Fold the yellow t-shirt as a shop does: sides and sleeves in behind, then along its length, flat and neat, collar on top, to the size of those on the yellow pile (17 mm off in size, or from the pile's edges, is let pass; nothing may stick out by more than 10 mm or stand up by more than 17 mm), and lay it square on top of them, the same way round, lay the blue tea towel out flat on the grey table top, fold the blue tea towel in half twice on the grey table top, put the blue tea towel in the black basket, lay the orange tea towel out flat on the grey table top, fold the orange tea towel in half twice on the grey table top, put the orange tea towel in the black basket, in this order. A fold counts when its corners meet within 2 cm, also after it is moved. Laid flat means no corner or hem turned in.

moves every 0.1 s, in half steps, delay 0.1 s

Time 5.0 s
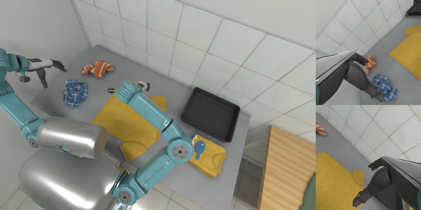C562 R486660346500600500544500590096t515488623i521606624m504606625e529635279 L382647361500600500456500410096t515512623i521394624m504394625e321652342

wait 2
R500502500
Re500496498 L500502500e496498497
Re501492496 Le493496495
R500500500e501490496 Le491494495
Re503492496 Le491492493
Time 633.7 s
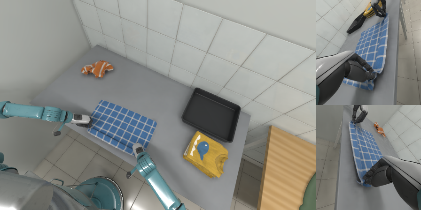C562 R486717285501600497463504593000t509545624i520549625m505552627e535664205 L406717324497600499405496468000t517458625i522444627m503454624e312661317

R495510491 L493512493
L494506497
hold
R501502496
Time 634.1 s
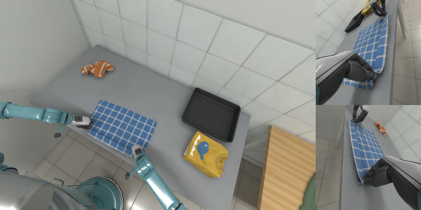C562 R485719283502600495464505593000t509545624i520549625m505552627e535664205 L405719323495600498405494468000t517458625i522444627m503454624e312661317

hold
B499500500
B491500500
B479500500
B472500499
B478500499
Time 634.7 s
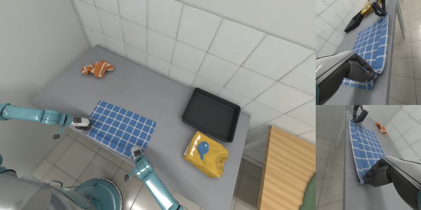C562 R483719280502600495464506593000t509545624i520549625m505552627e533664201 L403720319494600498405494468000t517458625i522444627m503454624e310661313

hold
hold
hold
hold
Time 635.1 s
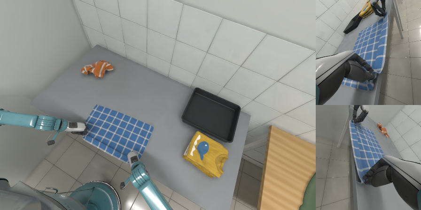C562 R480719274502600495464505593000t509545624i520549625m505552627e531664195 L401719314495600498405494468000t517458625i522444627m503454624e308661308

hold
hold
R500502498
hold
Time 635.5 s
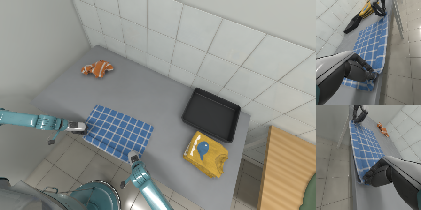C562 R480719274502600495464505593000t509545624i520549625m505552627e531664196 L401719314495600498405494468000t517458625i522444627m503454624e308661308

hold
R502496502500500500500 L502496502500500500500
R503490505502500500500 L501492504500500498500
R505480509 L502482510502500498500
R508468515504500501500 L504472517503500496500
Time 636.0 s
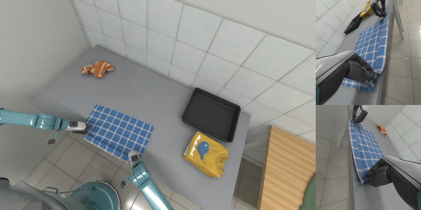C562 R481717275502600496464504593000t509545624i520549625m505552627e531664196 L401718315496600498405495468000t517458625i522444627m503454624e308661308

R511454522506500503500 L508462525503500494500
R516444529506500503500 L511454532501500494500
R517438535508498503500 L513446536503500492500
R519436537508498503500 L515446539503500492500
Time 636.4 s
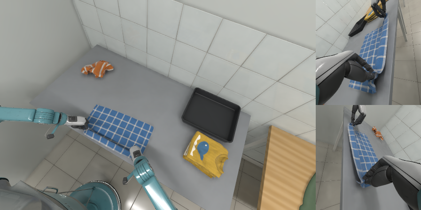C562 R483707281500600500464500593000t509545624i520549625m505552627e531662197 L404709320500600500405500468000t517458625i522444627m503454624e308659309

R520436539508500503500 L516444541503500490500
R522436542510500503500 L518446543503500490500
R522438542510500503500 L518448545503498492500
R522440542510500501500e497478522 L520450545503498492500
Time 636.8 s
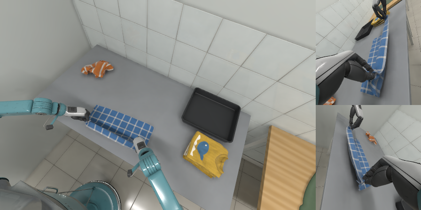C562 R488693290497600507464493593000t509545624i520549625m505552627e531658200 L408697329507600502405507468000t517458625i522444627m503454624e310656310

R524442544510498501500 L520452545503500490500e519484509
R526444546510500503500 L519452547503500490500e521484509
R525446548512500504500 L521454550503500490500e521486509
R525448548512500504500 L523456552503500490500
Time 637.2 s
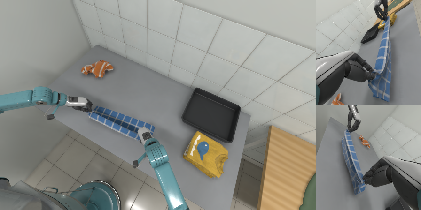C562 R493681300495599514464485592000t509545624i520549625m505552627e530654206 L413687339514599504406514468000t517458625i522444627m503454624e314653312

R527448549512500504500 L523456552503500490500
R527448550512500504500 L523456552503500490500
R527450550512500504500 L524458554505500491500
R529452553510500503500 L526460556505500491500
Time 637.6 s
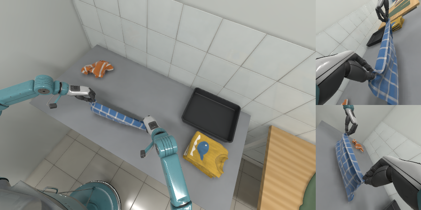C562 R498670311491597522464477590000t509545624i520549625m505552627e528652212 L419678350521598506407522469000t517458625i522444627m503454624e320651314

R530452555512500504500 L526460556503500490500
R530454555512500504500 L526462556503500490500
R529458553512500504500 L526466554503500490500
R527464549510502503500 L525468552503500490500e543488508
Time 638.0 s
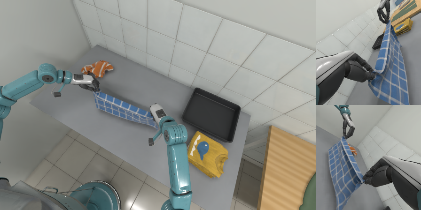C562 R504661321489595528465470589000t509545624i520549625m505552627e524650222 L424670361527596508409528470000t517458625i522444627m503454624e329650317

R524470542508502503500 L522474544503498492500
R520478531508500501500 L517480533505498495500
R513486520 L511488522
R506492511 L504494513502500498500
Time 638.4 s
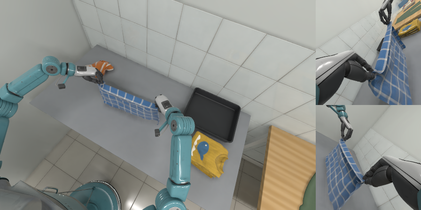C562 R509654331486593534465463586000t509545624i520549625m505552627e520648230 L429664371532594511411534470000t517458625i522444627m503454624e338649319

R501494506 L501496506
R502498502
hold
hold
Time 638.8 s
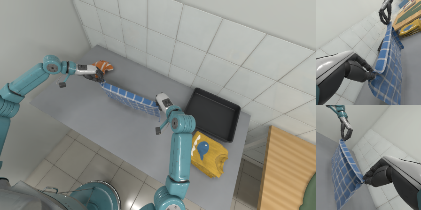C562 R509653332487593535465463586000t509545624i520549625m505552627e518647232 L430663372533594511411534470000t517458625i522444627m503454624e339648319

hold
B502500500
B511500500
B525500501
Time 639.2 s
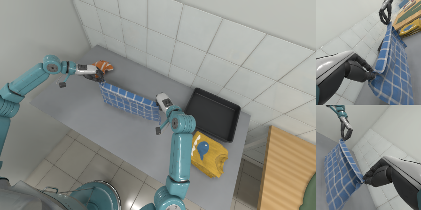C562 R510653333487593535466463586000t509544624i520549625m505552627e519647232 L430663372533594511411535470000t517458625i522444627m503454624e340648319

B534500501
B531500501
B518500501
R497492493502500500500
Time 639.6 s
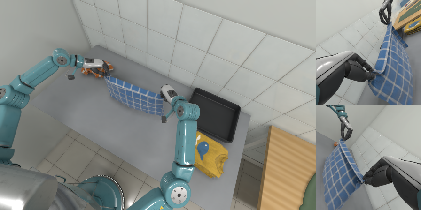C562 R515654345486593534465463586000t509544624i520549625m505552627e524648243 L435664384532594511411534470000t517458625i522444627m503454624e345649330

R497494493
hold
hold
hold
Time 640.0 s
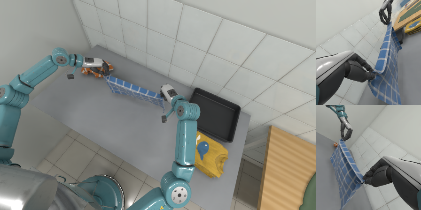C562 R515654345486593535465462586000t509545624i520549625m505552627e525648244 L435663385532594511411534470000t517458625i522444627m503454624e345648331

hold
hold
hold
R500500500 L500500500
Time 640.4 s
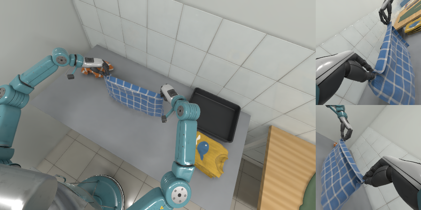C562 R515654345486593535465462586000t509544624i520549625m505552627e525648244 L435663385532594511411534470000t517458625i522444627m503454624e345648331

hold
hold
hold
hold
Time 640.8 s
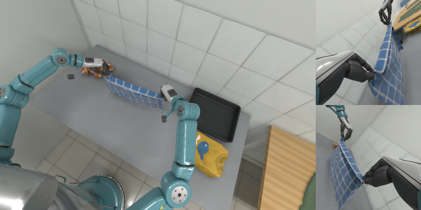C562 R515654345486593535465462586000t509545624i520549625m505552627e525648244 L435663385532594511411534470000t517458625i522444627m503454624e345648331

hold
hold
hold
hold
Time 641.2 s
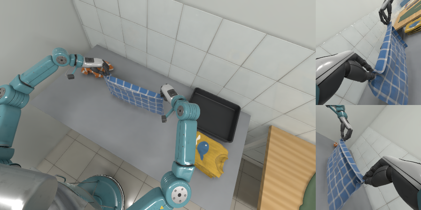C562 R515654345486593535465462586000t509545624i520549625m505552627e525648244 L435663385532594511411534470000t517458625i522444627m503454624e345648331

hold
hold
hold
hold
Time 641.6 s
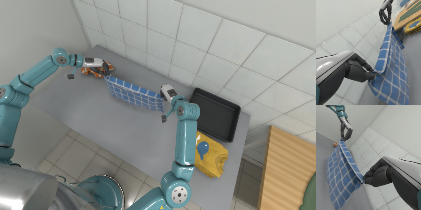C562 R515654345486593535465462586000t509545624i520549625m505552627e525648244 L435663385532594511411534470000t517458625i522444627m503454624e345648331

hold
hold
hold
hold
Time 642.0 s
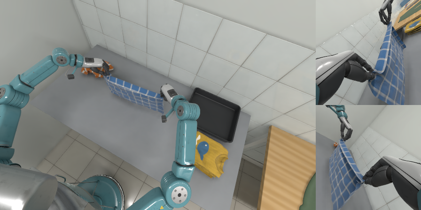C562 R515654345486593535465462586000t509545624i520549625m505552627e525648244 L435663385532594511411534470000t517458625i522444627m503454624e345648331

hold
hold
hold
hold
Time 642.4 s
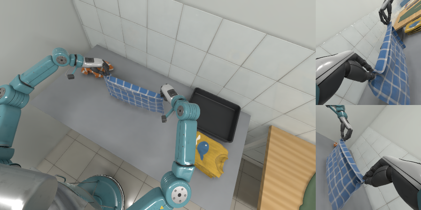C562 R515654345486593535465462586000t509545624i520549625m505552627e525648244 L435663385532594511411534470000t517458625i522444627m503454624e345648331

hold
hold
hold
hold
